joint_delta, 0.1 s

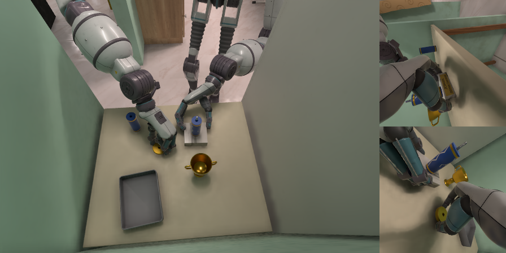R joints 100 36 -103 90 51 -28 1, 813 -56 21, 38 -13 -92, 39 92 2, 29, tips 20 24 153, 22 90 155, 9 56 79. L joints 26 16 -25 114 6 -42 -63, 694 56 30, 84 25 -48, -28 96 1, 81, tips 20 -8 153, 29 -112 155, 5 -106 154. Torso joints 468. Base. Camera 1065 111 723, -46 -10 -88, -24 97 2

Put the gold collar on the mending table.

R499499500496501504498485t501504500i500495500m500499501 L501501500497503502500485t506469497i500523499m500510498 B500500500
